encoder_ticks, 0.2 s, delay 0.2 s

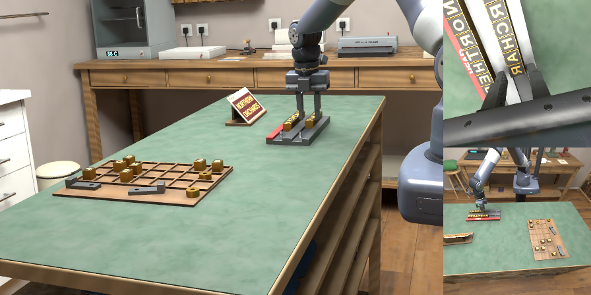R joints 37 52 71 -6 53 -128, 485 -342 912, 0 -10 -100, -100 -8 1, 33. Torso joints 541. Base. Camera 13 1096 1243, 45 -86 -26, -89 -45 -6
2468,2638,2861,1984,2657,588,33,541,0,0,2048

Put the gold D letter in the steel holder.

2394,2630,2840,2007,2713,780,30,541,0,0,2048
